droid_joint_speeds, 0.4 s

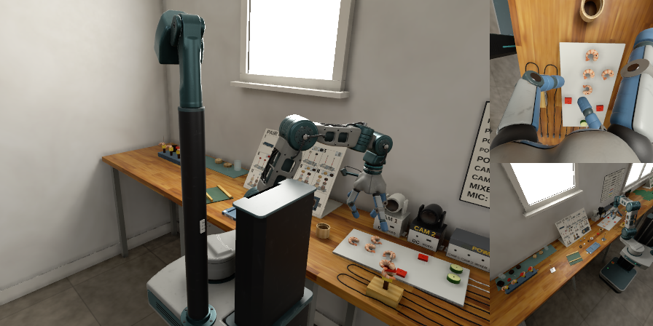R joints 105 17 15 91 0 74 7, -190 -486 1035, 0 1 -100, -63 -78 -1, 42, tips 0 -30 157, 124 0 138, 0 30 157, -124 0 139. Torso joints 586. Base. Camera -557 530 1558, 65 -69 -33, -72 -69 2

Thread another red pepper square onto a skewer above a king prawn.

[0.27, -0.07, 0.36, -0.10, -0.03, -0.27, -0.90, 0.74, 0.000, 0.000, 0.000, 0.000, 0.000, 0.000, 0.000, 0.000, 0.000, 0.000, 0.000, 0.000, 0.000, 0.000, 0.000, 0.000]
